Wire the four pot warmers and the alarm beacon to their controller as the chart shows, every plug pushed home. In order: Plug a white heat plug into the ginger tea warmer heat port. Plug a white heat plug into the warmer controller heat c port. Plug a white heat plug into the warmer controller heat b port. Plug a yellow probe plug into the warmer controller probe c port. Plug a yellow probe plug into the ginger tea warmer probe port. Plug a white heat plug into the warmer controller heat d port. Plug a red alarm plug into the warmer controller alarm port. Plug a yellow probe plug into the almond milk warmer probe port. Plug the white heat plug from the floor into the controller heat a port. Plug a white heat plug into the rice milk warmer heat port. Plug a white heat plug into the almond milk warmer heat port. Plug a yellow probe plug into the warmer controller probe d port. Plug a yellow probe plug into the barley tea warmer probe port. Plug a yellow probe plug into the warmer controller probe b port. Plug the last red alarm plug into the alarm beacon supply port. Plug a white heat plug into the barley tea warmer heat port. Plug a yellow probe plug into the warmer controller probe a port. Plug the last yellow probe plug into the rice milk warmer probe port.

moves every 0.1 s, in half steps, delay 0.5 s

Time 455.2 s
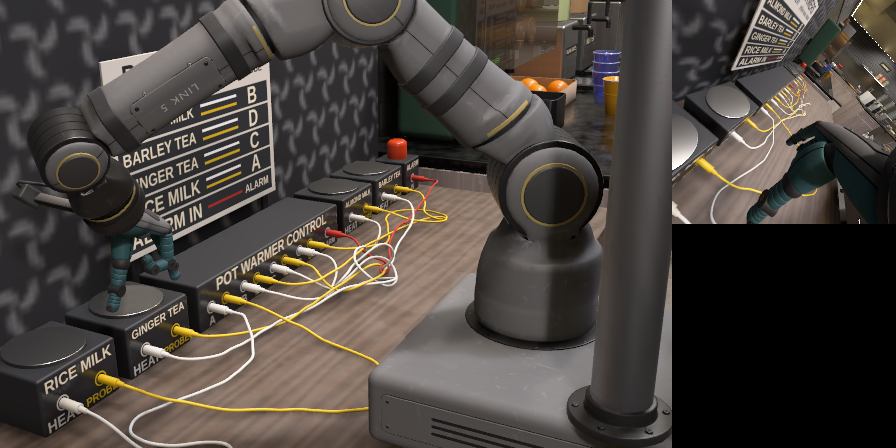C519 R443590463493600504551500586061t513489603i512589604m505537562e506513455

hold
hold
hold
hold
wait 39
done
